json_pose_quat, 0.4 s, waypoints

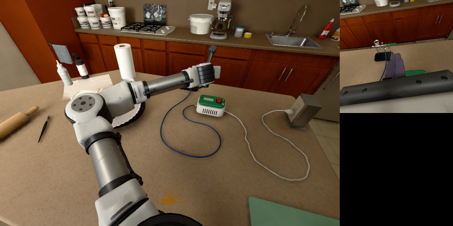R 903 -175 1163, 89 -27 -37, -25 -96 10, 0. Base. Head 0 42. Camera 254 0 1478, 74 0 -67, 0 -100 0
{"arm": {"position": [0.903, -0.175, 1.163], "rotation": [0.113, 0.825, -0.078, 0.549], "gripper": 0.000}, "base": [0.000, 0.000, 0.000], "head": [0.000, 0.732]}

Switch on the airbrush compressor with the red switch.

{"arm": {"position": [0.911, -0.201, 1.130], "rotation": [0.211, 0.858, 0.143, 0.446], "gripper": 0.005}}
